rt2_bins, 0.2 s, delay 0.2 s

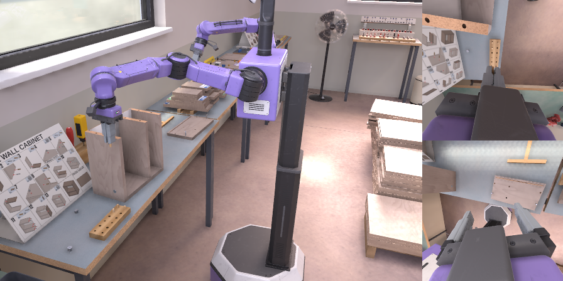R 462 -274 1172, 20 37 -91, 23 -92 -32, 94. L 491 591 1116, 0 1 -100, -98 20 0, 6. Base. Camera -160 1642 1663, 24 -88 -42, -96 -27 1

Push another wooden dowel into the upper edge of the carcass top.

0 128 128 128 128 128 128 0 158 102 127 127 128 85 255 128 128 128
